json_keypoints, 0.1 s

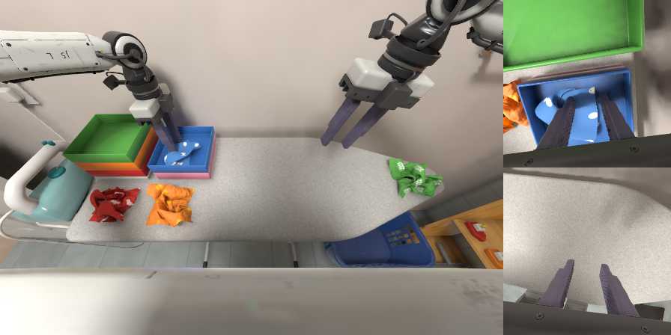R 429 -206 1050, 0 17 -99, 0 -99 -17, 45. L 518 248 943, -8 -5 -100, 100 -1 -8, 43. Base. Head 0 55. Camera 142 0 1345, 57 0 -82, 0 -100 0
{"right": {"points": [428.6, -226.1, 1168.1, 429.2, -173.5, 1055.4, 429.2, -237.8, 1044.3]}, "left": {"points": [527.7, 254.7, 1062.1, 549.0, 248.2, 940.1, 486.4, 248.7, 945.3]}, "base": [0.0, 0.0, 0.000], "head": [0.001, 0.959]}

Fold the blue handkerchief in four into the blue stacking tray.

{"right": {"points": [428.8, -226.0, 1168.1, 429.3, -173.3, 1055.4, 429.4, -237.6, 1044.2]}, "left": {"points": [523.8, 254.7, 1060.0, 539.2, 248.3, 938.3, 486.5, 248.7, 943.1]}, "base": [0.2, 0.0, 0.000], "head": [-0.001, 0.958]}
